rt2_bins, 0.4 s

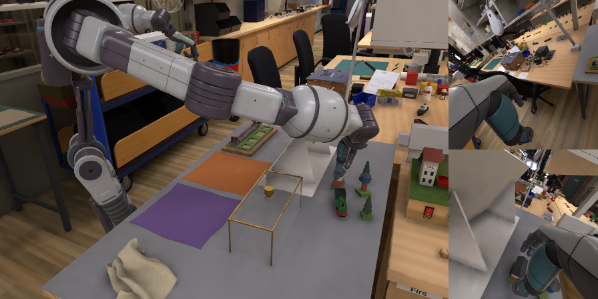R 692 -590 924, -10 14 -98, 84 54 -1, 69, tips 21 14 153, 33 103 155, 9 103 154. L 522 403 1128, 0 0 -100, -100 0 0, 35, tips 21 -20 153, 21 -96 155, 9 -54 93. Base. Camera -97 -1350 1506, 38 82 -44, 90 -44 -3

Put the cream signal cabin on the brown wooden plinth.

0 127 129 107 128 128 128 113 128 129 128 128 127 128 128 127 128 128 128 128 128 128 128 180 128 128 128 128 128 128 128 128 128 128 128 128
